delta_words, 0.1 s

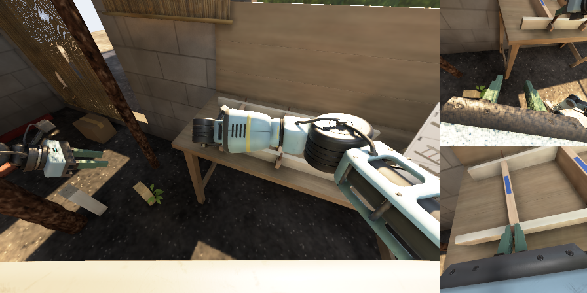R 13 432 460, 29 69 67, 92 -1 -39, 6. L -395 387 293, 51 71 49, 70 -1 -71, 46. Base. Head 0 48. Camera 531, 0 74 67, 100 0 0

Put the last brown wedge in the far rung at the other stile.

R down 16 away 1 tipaway 0 close 6 L down 1 B500500500 E500500
